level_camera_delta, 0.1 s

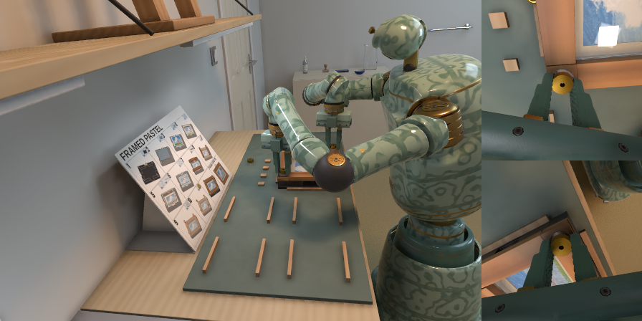R 281 462 1131, -2 100 -2, 90 1 -43, 22. L 86 460 966, 1 100 -1, 88 -1 -47, 22. Base. Camera 531, -4 40 92, 100 10 0

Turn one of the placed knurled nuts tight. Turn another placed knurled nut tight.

R502500502500499499491 L502502503500501499490 B500500500
